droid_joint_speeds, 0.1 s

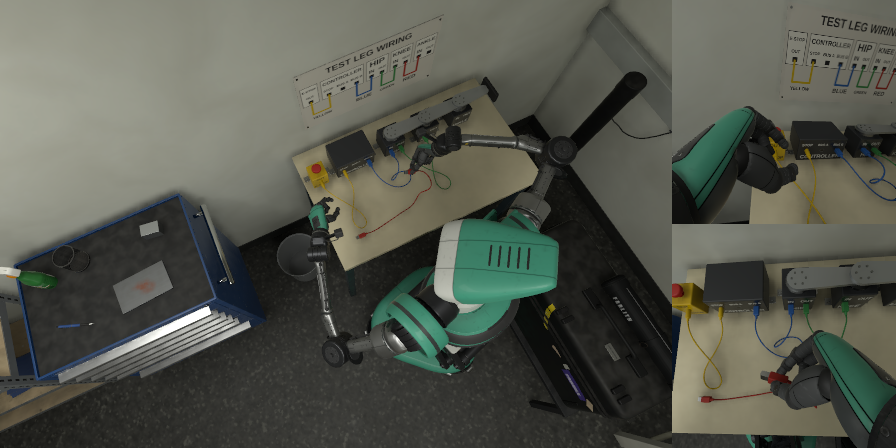R joints 122 77 -107 123 -83 71 -82, 436 -198 217, -11 67 -73, 68 -49 -55, 0, tips 18 36 124, 17 58 126, 7 45 63, -10 43 56, -22 42 51. L joints 28 44 -18 116 67 -46 36, 532 102 202, 14 -76 -63, -95 8 -31, 13, tips 15 -27 124, 15 -67 125, 6 -43 74, -10 -40 66, -22 -39 60. Torso joints 275. Base. Camera 61 390 1620, 28 -16 -95, -66 -75 -6

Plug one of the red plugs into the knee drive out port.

[0.03, 0.39, 0.13, -0.15, 0.23, 0.33, 0.07, 1.00, 0.000, 0.000, 0.000, 0.000, 0.000, 0.000, 0.000, 0.000, 0.000, 0.000, 0.000, 0.000, 0.000, 0.000, 0.000, 0.00, 0.00, 0.00, 0.01, 0.00, 0.00, 0.01, 0.87, 0.000, 0.000, 0.000, 0.000, 0.000, 0.000, 0.000, 0.000, 0.000, 0.000, 0.000, 0.000, 0.000, 0.000, 0.000, 0.000, 0.000, 0.000, 0.00]
